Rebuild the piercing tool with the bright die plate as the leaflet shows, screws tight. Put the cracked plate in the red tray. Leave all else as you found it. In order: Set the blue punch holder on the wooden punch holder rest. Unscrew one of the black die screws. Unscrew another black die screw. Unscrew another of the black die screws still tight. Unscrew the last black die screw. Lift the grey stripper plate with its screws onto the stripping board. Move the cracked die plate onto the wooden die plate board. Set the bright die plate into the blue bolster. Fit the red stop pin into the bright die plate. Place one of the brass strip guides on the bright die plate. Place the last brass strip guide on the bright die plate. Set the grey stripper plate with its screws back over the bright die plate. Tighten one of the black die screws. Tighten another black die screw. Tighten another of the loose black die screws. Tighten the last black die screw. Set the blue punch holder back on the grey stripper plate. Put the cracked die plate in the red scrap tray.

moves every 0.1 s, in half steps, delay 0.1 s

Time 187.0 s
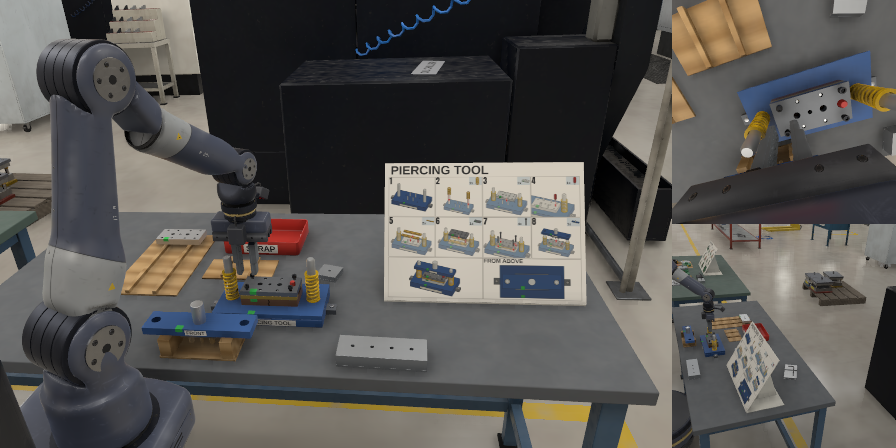C526 R448641488500600500599500488020e416530430

R504532529
R502528510
R500516500
hold
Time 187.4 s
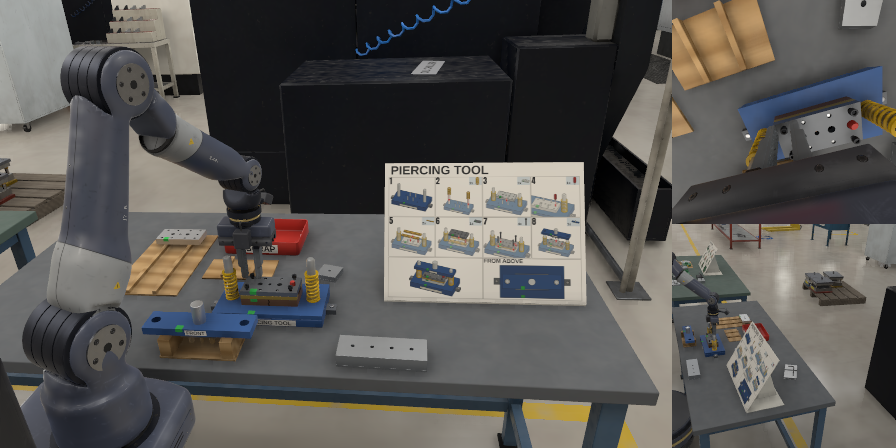C526 R449647492500600500599500488020e419533436

R498500498
R500500498500500500494
hold
hold
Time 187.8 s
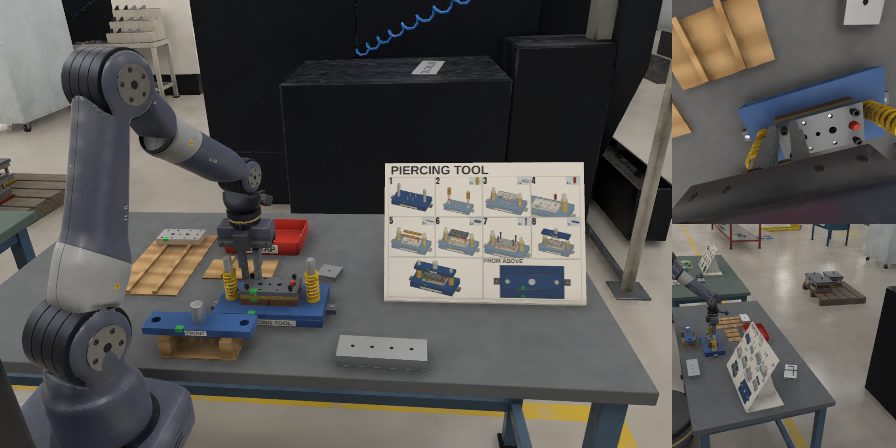C526 R449647492500600500599500488014e419533436

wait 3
R490498511
R485500520
R504500515
R522500503
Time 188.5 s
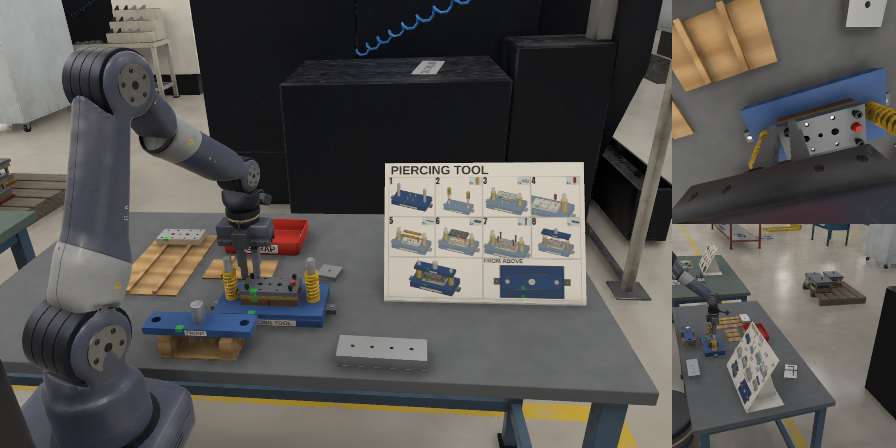C526 R448647494501600499599499488016e419533438

R521500479
R508500461
R489498466
R476498486
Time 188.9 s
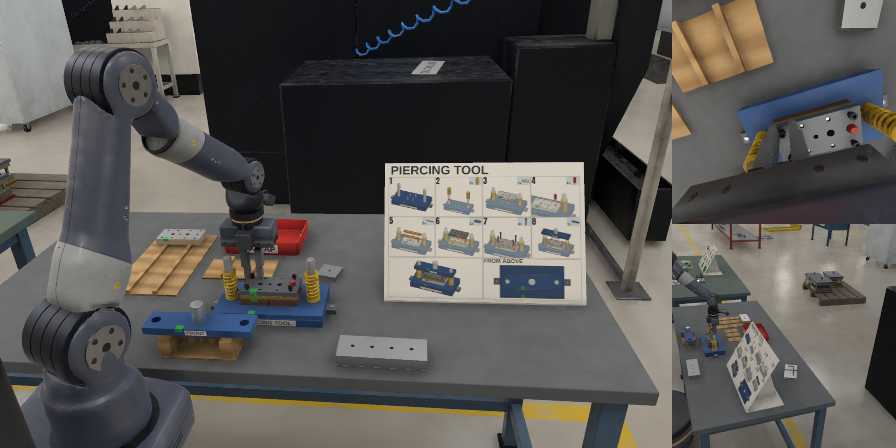C526 R449647490500600500599500488015e419532435

R477498519
R490500537
R509500532
R525500510
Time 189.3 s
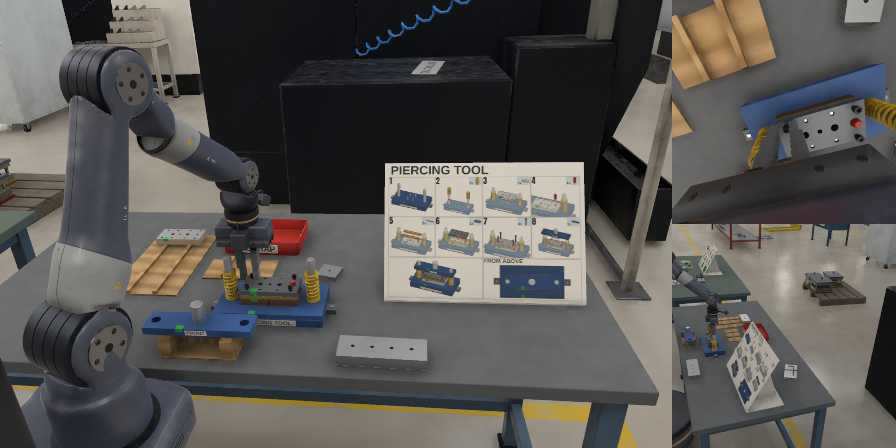C526 R448647493501600499599499488016e419533438

R523500483
R508500461
R489500466
R476500486
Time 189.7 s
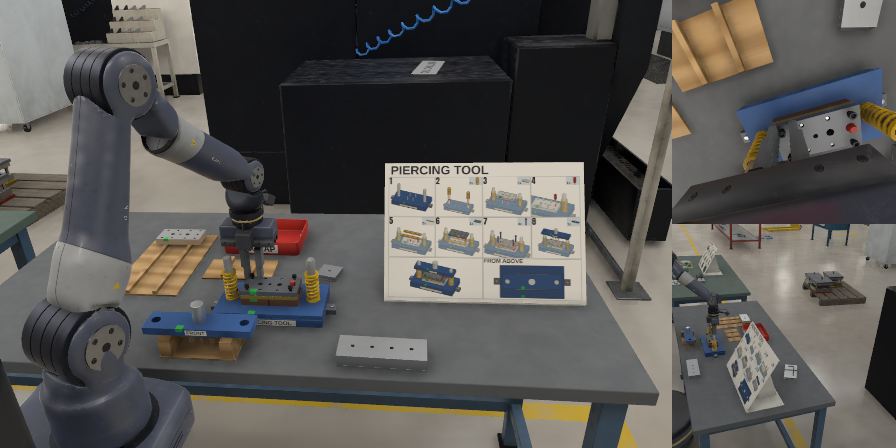C526 R449647491500600500599500488016e419532435

R477498517
R490498537
R509500532
R525500508
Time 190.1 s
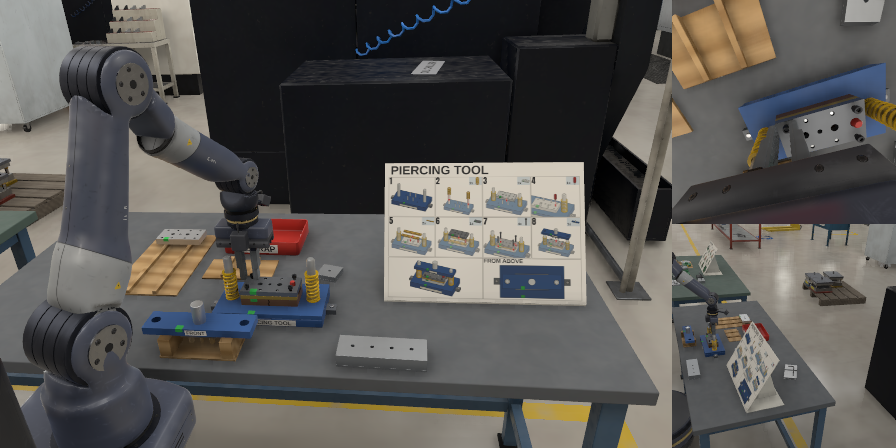C526 R448647493501600499599499488016e419533438

R523500481
R508498461
R489498466
R474500486
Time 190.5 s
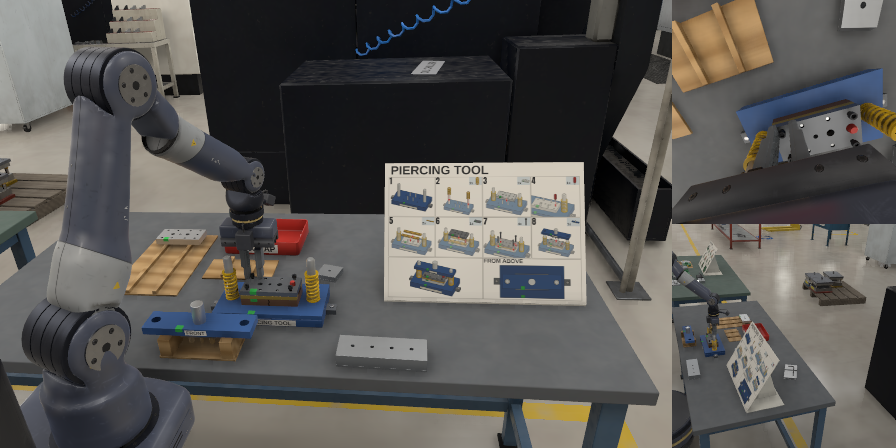C526 R449647491500600501599500488015e419532435

R477500517
R490500537
R509500532
R525500512
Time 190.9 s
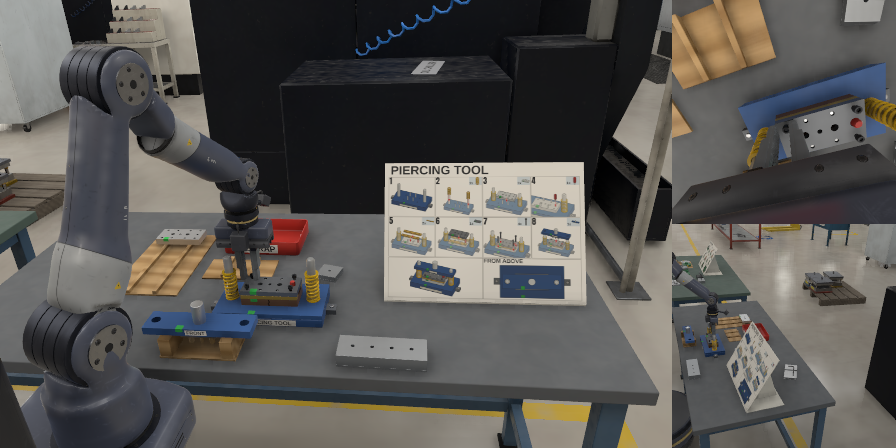C526 R448647493501600499599499488016e419533438

R521500481
R508498461
R489498466
R475498488
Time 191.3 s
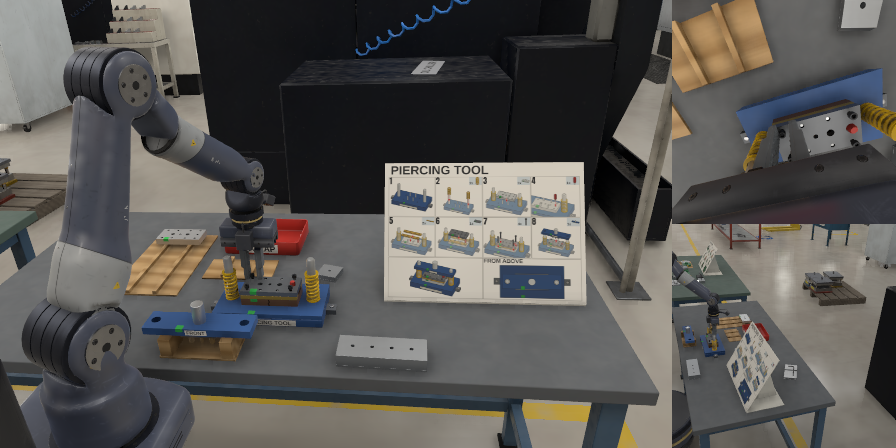C526 R449647490500600501599500488015e419532435

R477498519
R490500537500500500504
R501500533
R508500511
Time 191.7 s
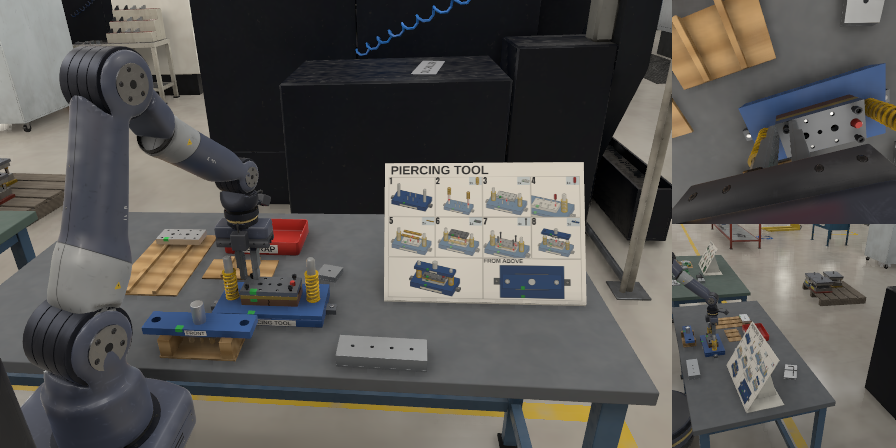C526 R448647494501600500599499488021e419533438

R512498502
hold
hold
R500500500
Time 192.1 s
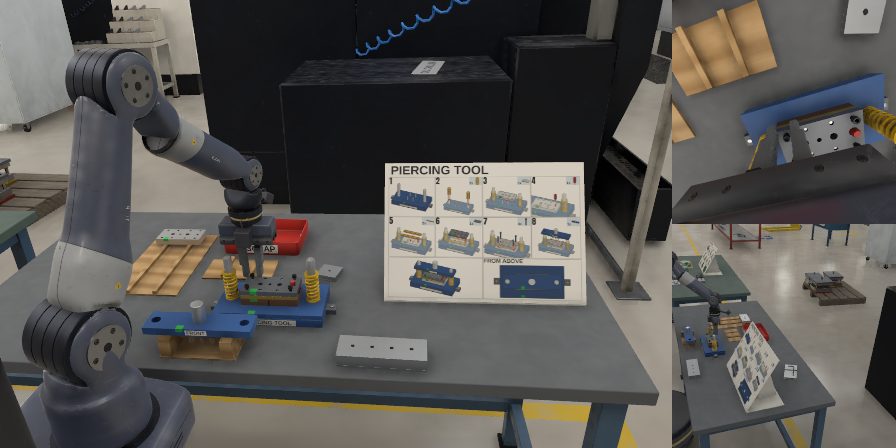C526 R449647495500600500599500488020e419534438

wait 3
R500476498
R502454498
R513442496
R527444494
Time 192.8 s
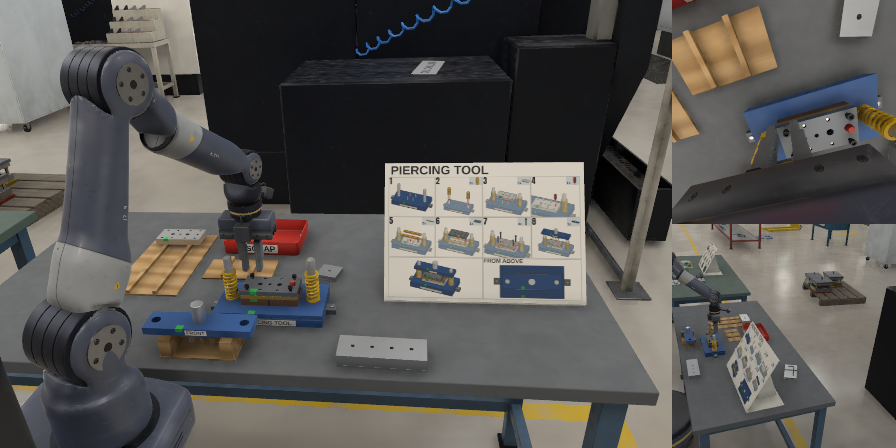C526 R449642494500600500599500488020e418532435

R555464486
R576488481
R584506480
R576516481
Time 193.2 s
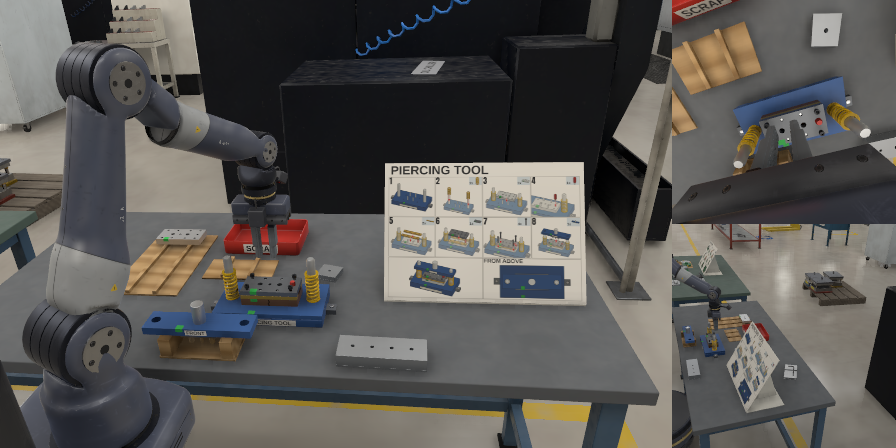C526 R462635491500600500599500488020e423532433

R550536487
R523554493
R507552497
R502536498
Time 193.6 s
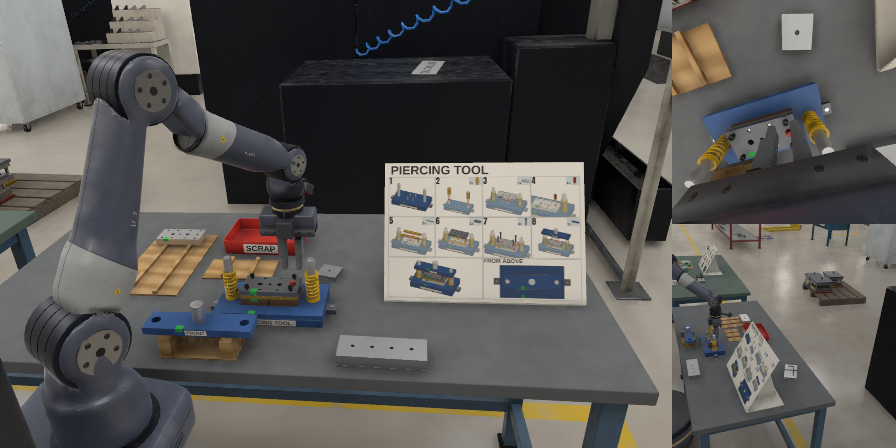C526 R472644489500600500599500488020e429536437

R500516500
R498506500
hold
R500498498500500500494
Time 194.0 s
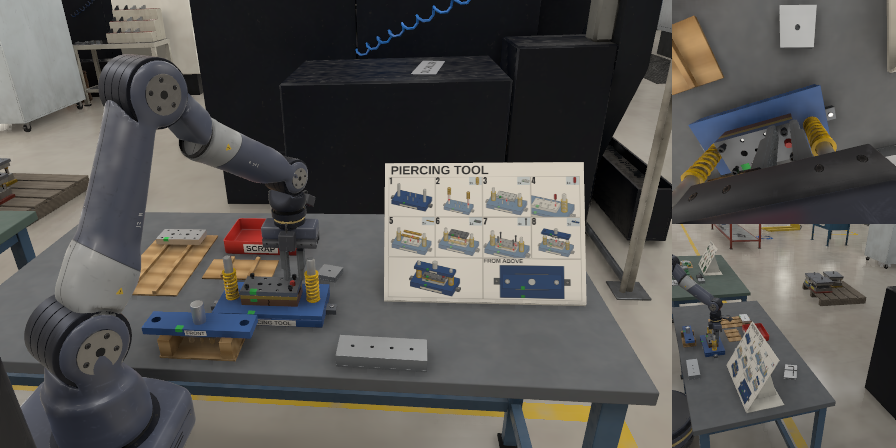C526 R472647489500600500599500488020e430536438

hold
hold
hold
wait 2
R488500510
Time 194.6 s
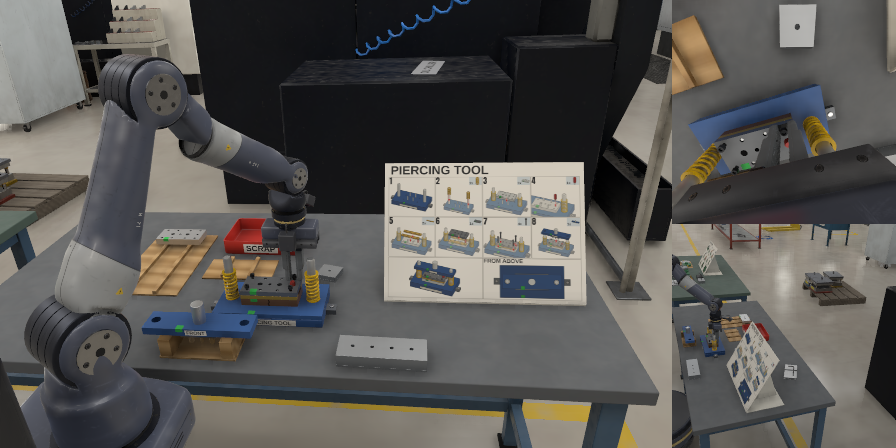C526 R472647489500600500599500488014e430536438

R485500520
R504500515
R522500501
R521500479
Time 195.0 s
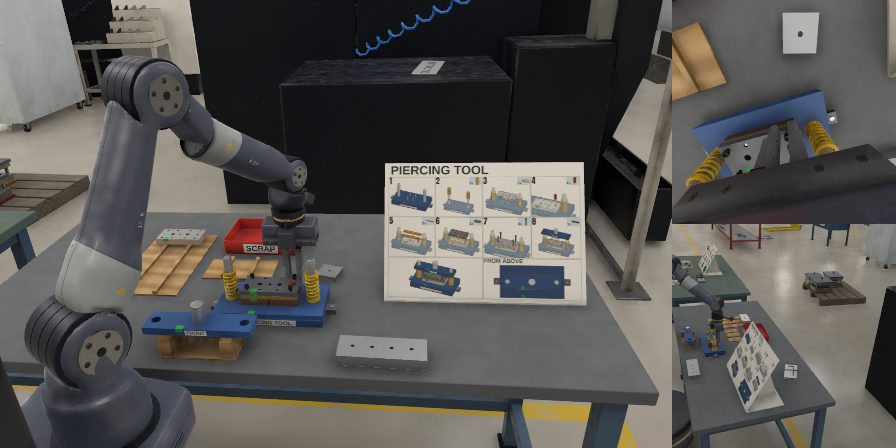C526 R473647492500600500599500488016e431538440

R508498461
R489498464
R476498486
R477500517
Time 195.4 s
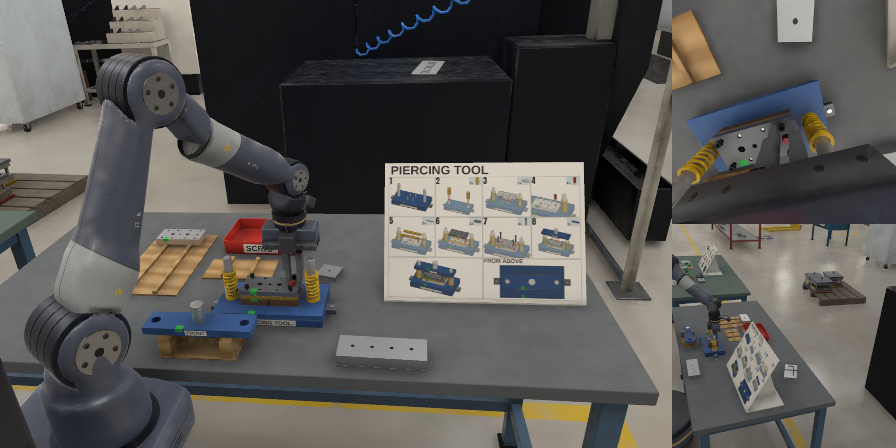C526 R471647487500600500599500488016e429535436

R490500537
R510500530
R525500510
R521500479
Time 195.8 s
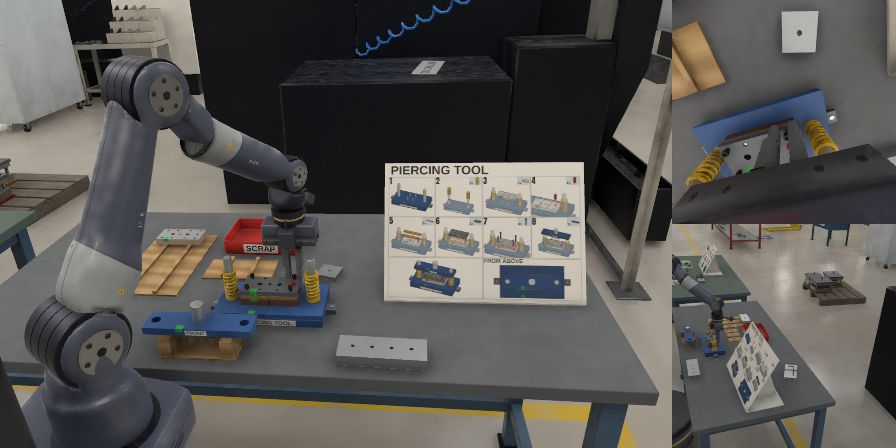C526 R473647492500600500599500488016e431538440

R508500461
R489500466
R474498484
R477498517
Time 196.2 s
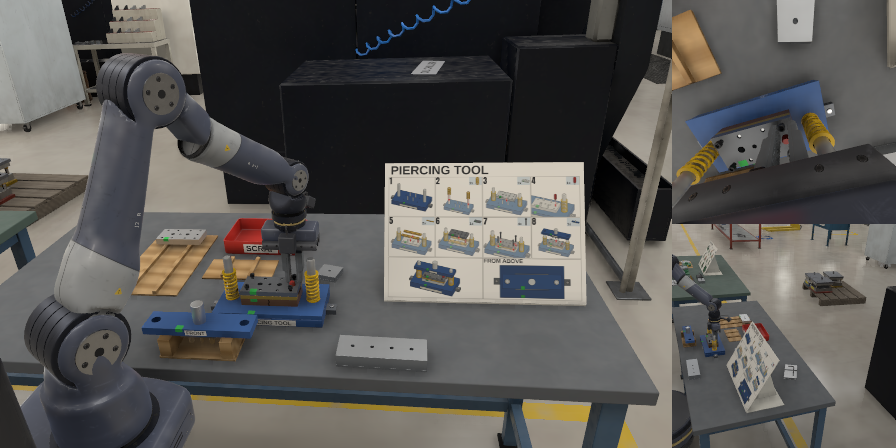C526 R471647487500600500599500488016e429535436

R491500535
R509500532
R525500510
R521500481
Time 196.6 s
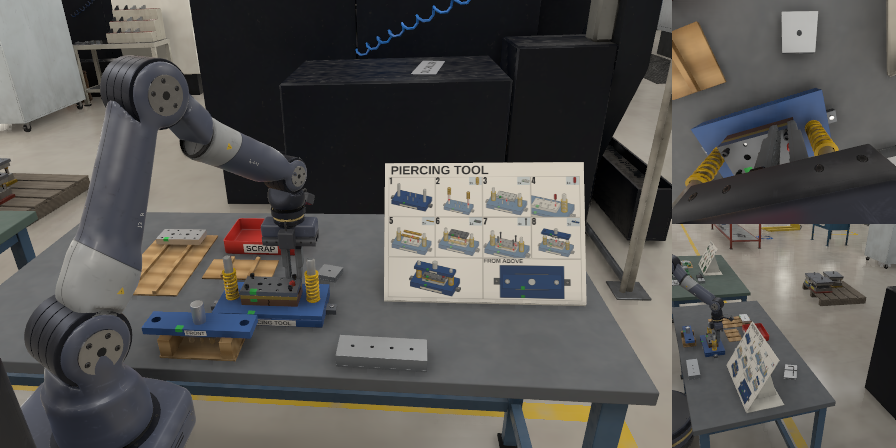C526 R473647492501600500599499488016e431538440

R508498461
R489498466
R475498488
R477500517
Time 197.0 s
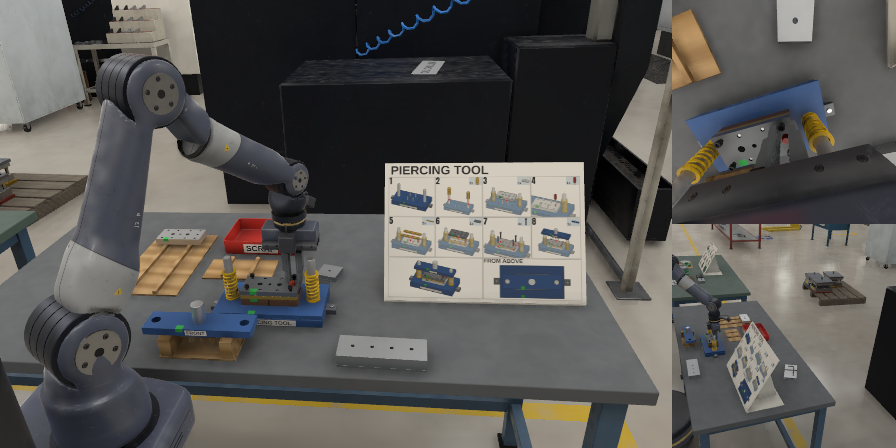C526 R471647487500600500599500488016e429535436

R491500535
R509500532
R524500514
R521500481
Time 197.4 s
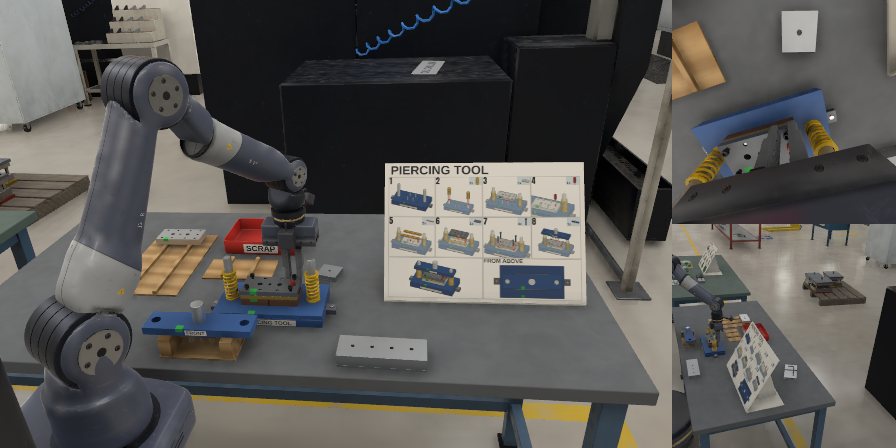C526 R473647492500600500599500488015e431538440

R508498461
R489498464
R475498488
R477500519
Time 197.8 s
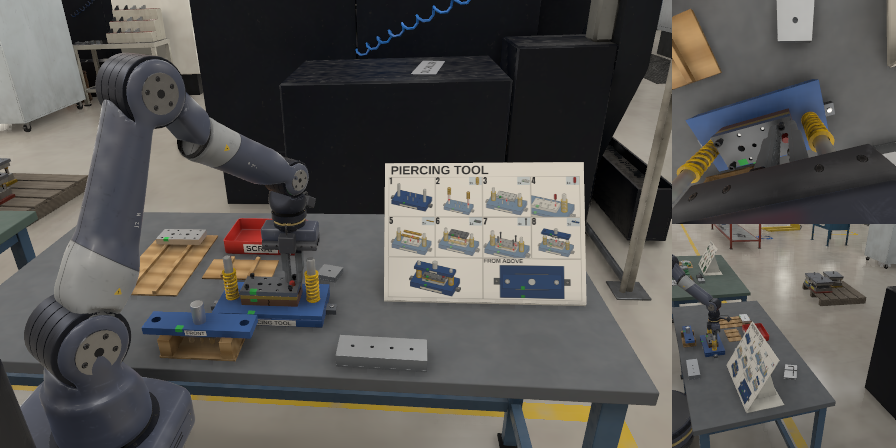C526 R471647487500600500599500488016e429535436

R490500539500500500505
R500500530
R510500512
R512500500
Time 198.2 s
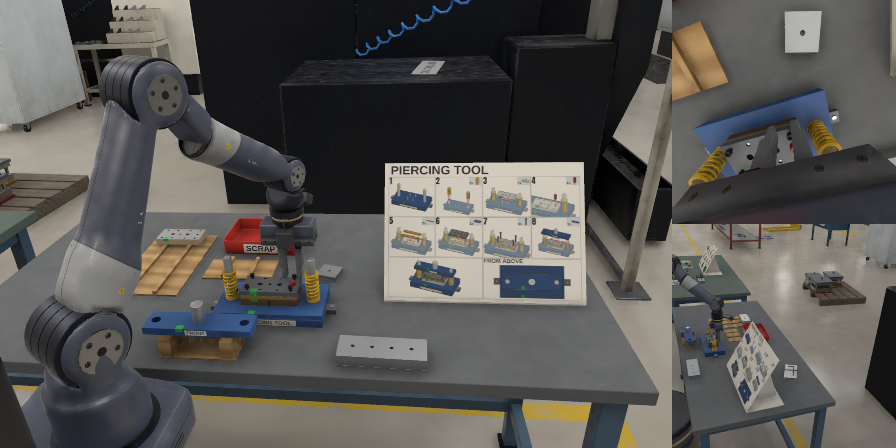C526 R471647492500600500599500488021e430537440

hold
hold
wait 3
R498476498
R499456494
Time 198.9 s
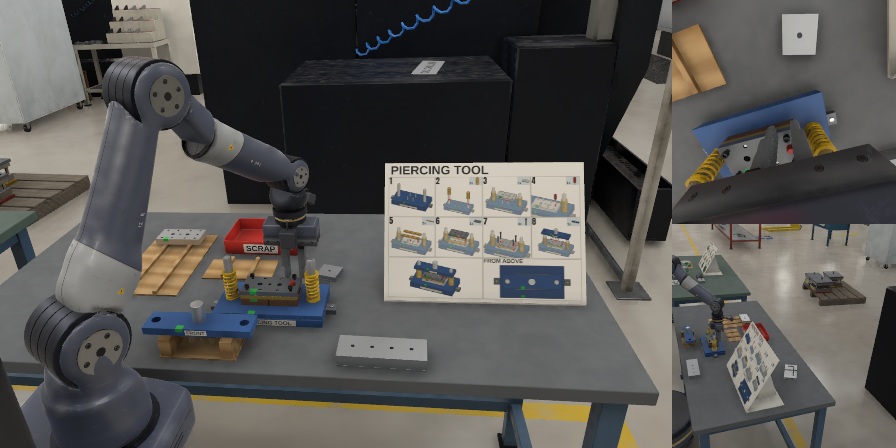C526 R472647492500600500599500488021e430537439

R497464477
R494486457
R493506440
R493518438
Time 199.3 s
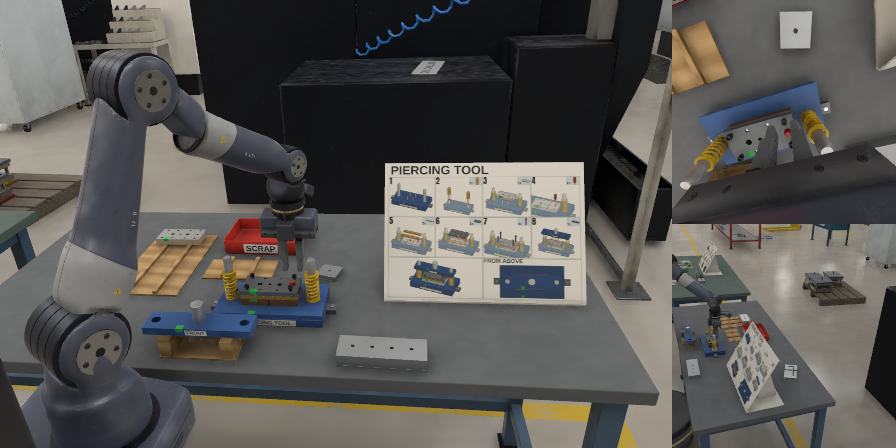C526 R471641485500600500599500488021e426533432

R496528457
R499530482
R499520496
hold
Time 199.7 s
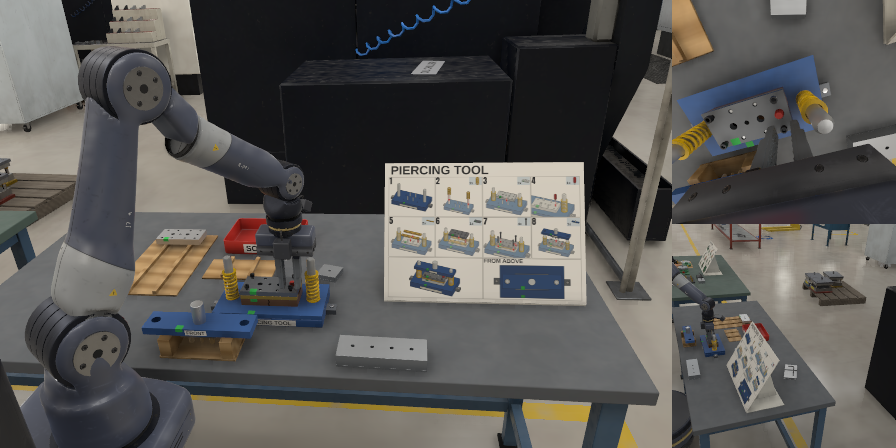C526 R470647478500600500599500488021e427533431

hold
R500500500500500500494
hold
hold
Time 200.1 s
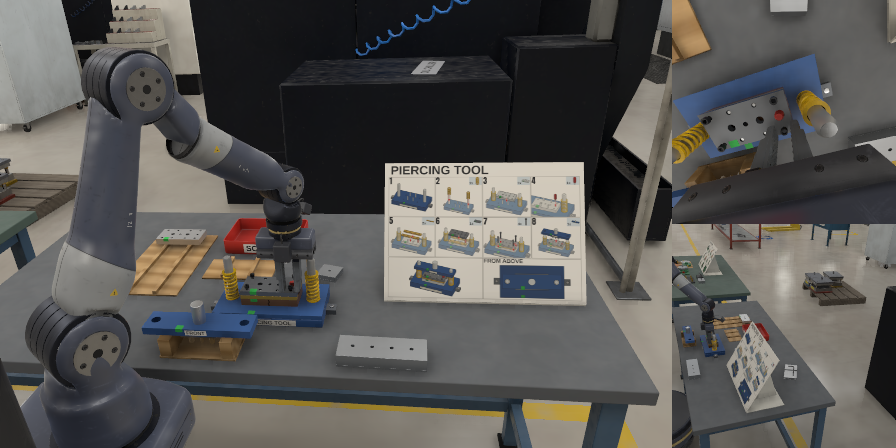C526 R470647478500600500599500488015e427533432

hold
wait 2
R490498511
R485498520
R506500513
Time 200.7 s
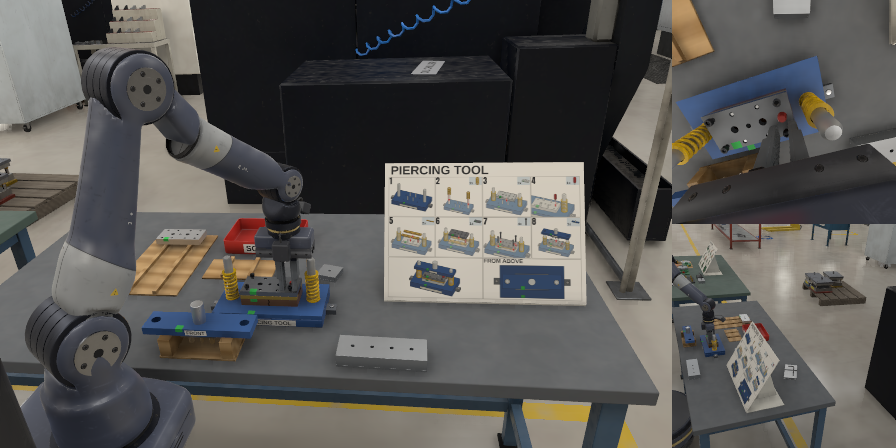C526 R470647480501600500599499488017e427533432

R523500497
R522500477
R508498463
R490498470
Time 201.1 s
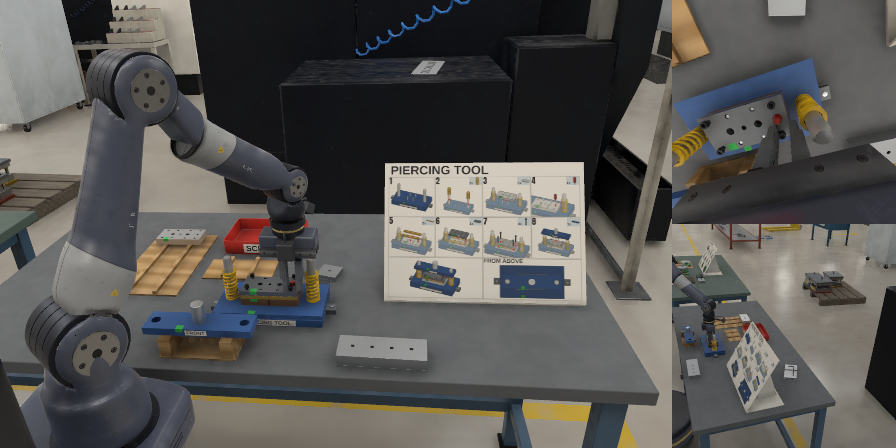C526 R471647477499600500599501488017e428533431

R475498492
R477500521
R492500537
R510500526
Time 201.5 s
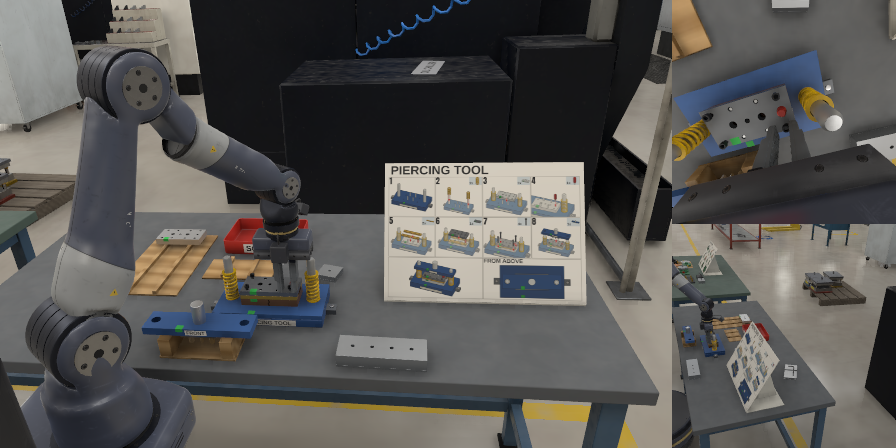C526 R469647480501600500599499488017e427533432

R524500502
R522500477
R508500463
R490498472
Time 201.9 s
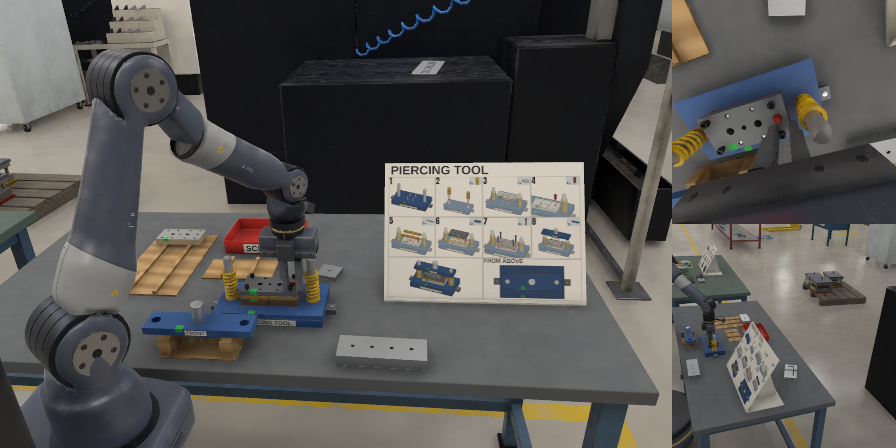C526 R471647477499600500599501488017e428533431

R475498492
R477500521
R492500537
R510500528
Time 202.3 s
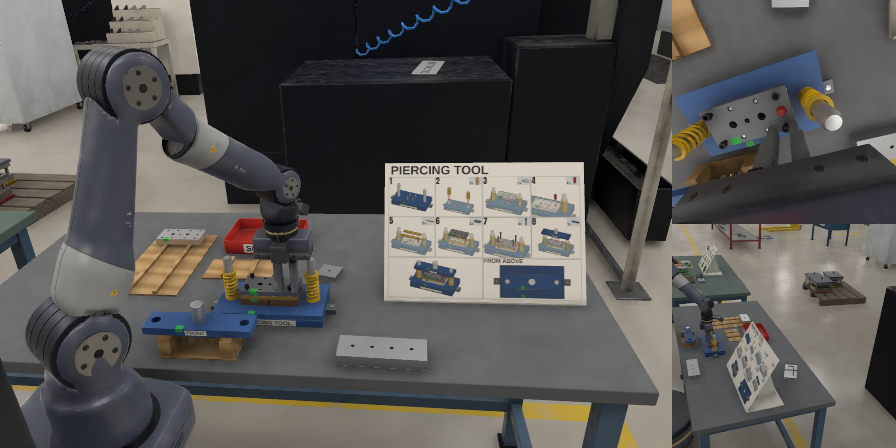C526 R469647480501600500599499488017e427533432

R524500504
R522500477
R508498463
R490498472
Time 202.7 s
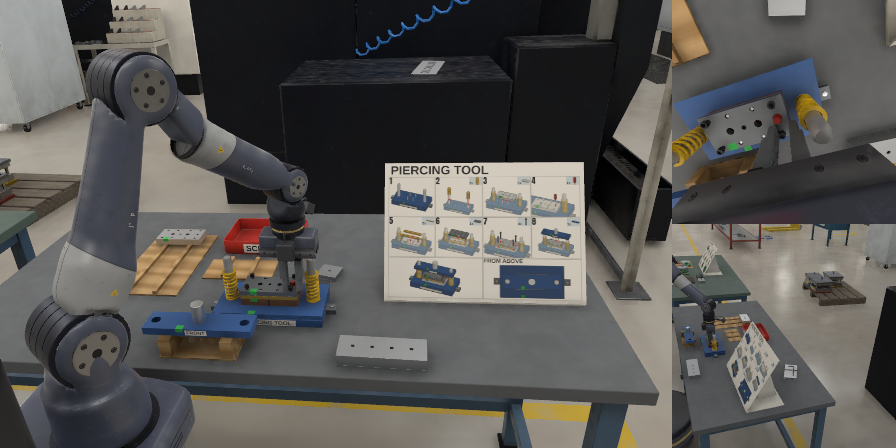C526 R471647477499600500599501488017e428533431

R475500494
R477500521
R493500535
R510500526
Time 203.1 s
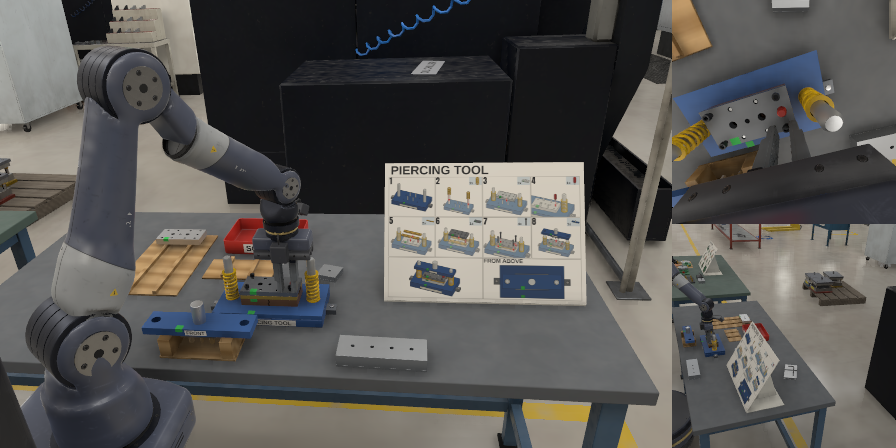C526 R469647479501600500599499488017e427533432

R524500504
R522498477
R508498463
R490498470
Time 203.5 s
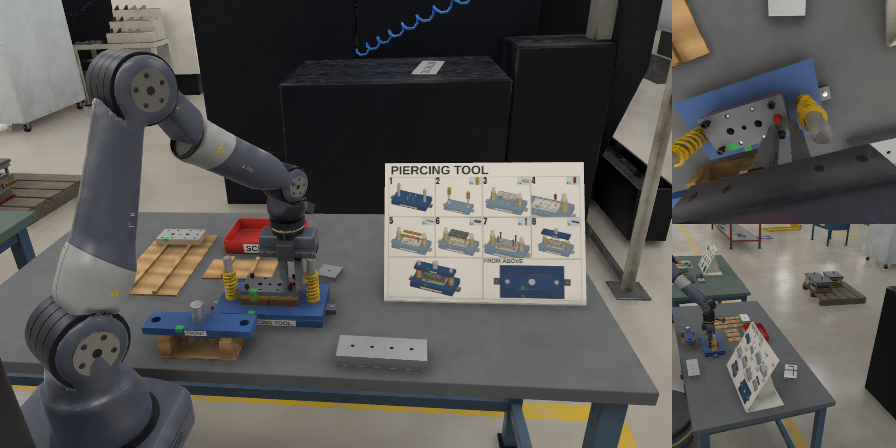C526 R471647477499600500599501488017e428533431

R475500492
R477500521
R490500537500500500504
R502500529
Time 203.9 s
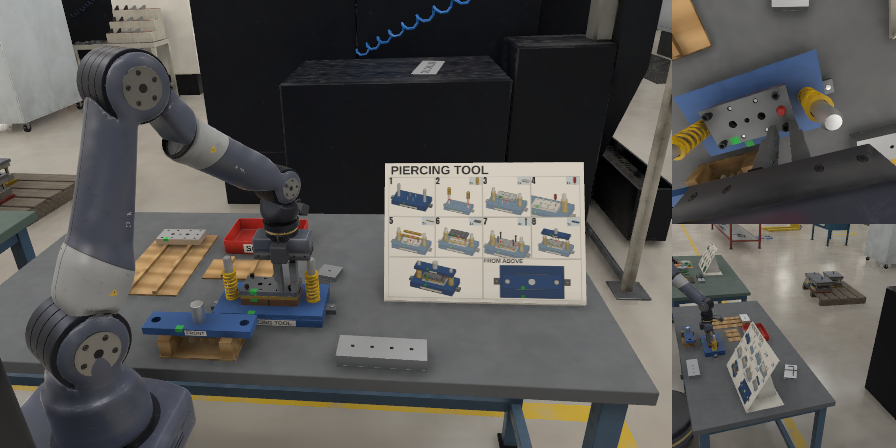C526 R469647479501600500599499488020e427533432

R511500510
R512500500
R506498499500500500500
hold
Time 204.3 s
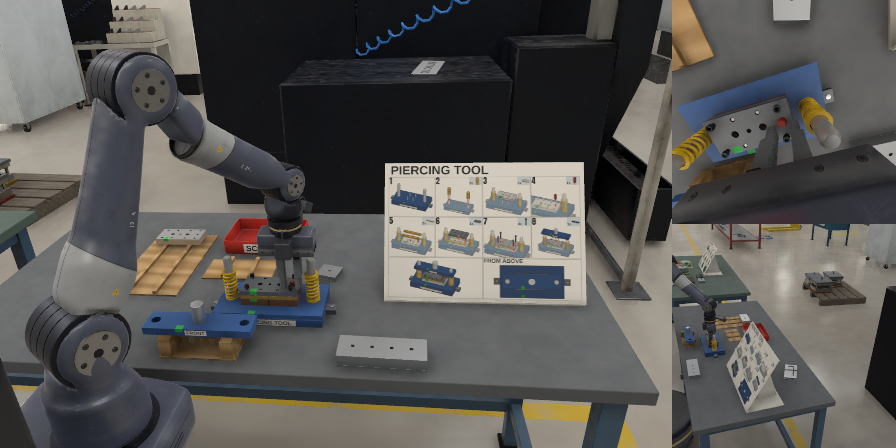C526 R471647481500600500599500488020e428534433

hold
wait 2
R498484500500498500500
R498472500500494500500
R496476501500480500500
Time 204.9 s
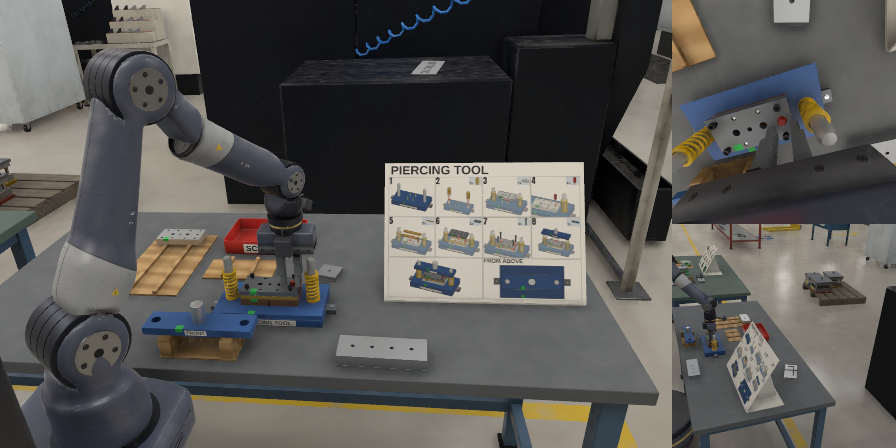C526 R471644481500600500599500490020e427533432

R492490503500466500500
R488496502500454500500
R486496502500446500500
R485496504500442500500
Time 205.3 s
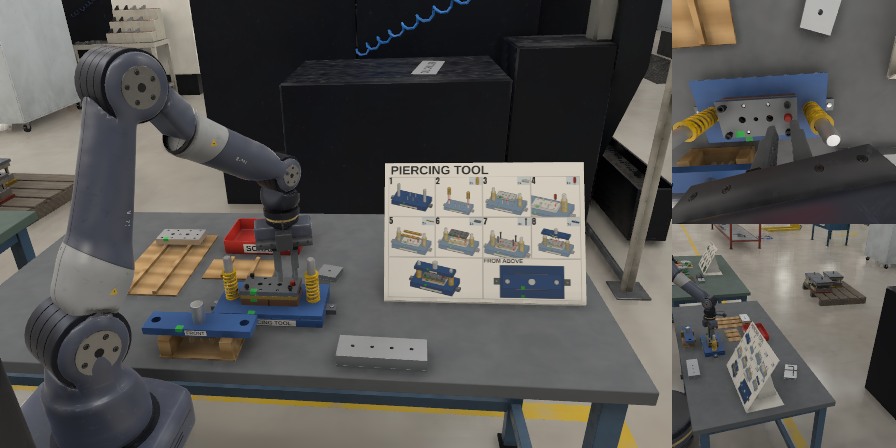C526 R469642482500600500599500517020e425532431

R485496506500442500540
R485496504500444500540
R485494504500444500540
R487494504500442500540
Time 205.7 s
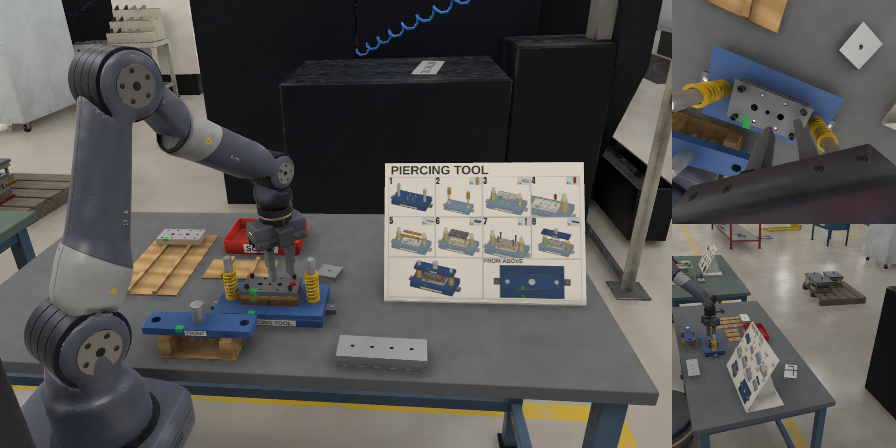C526 R465641483501600500579500561038e423532431

R487496504500442500538
R485496504500442500500
R485496504500442500500
R485496504500444500500
